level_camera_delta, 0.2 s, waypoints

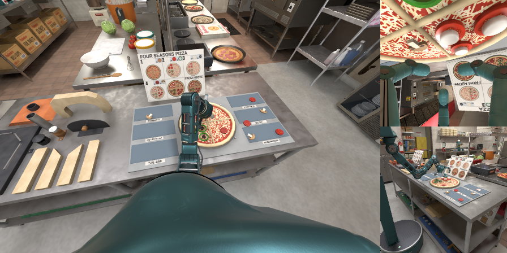R 80 551 522, 12 67 73, -74 -44 52, 52, tips 0 -34 139, 30 17 139, -29 17 139. Base. Head -10 55. Camera 650, 0 82 57, 100 0 0

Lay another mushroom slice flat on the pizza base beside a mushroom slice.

R470493500521512522501t500500500i500500500m500500500 B500500500 E500500
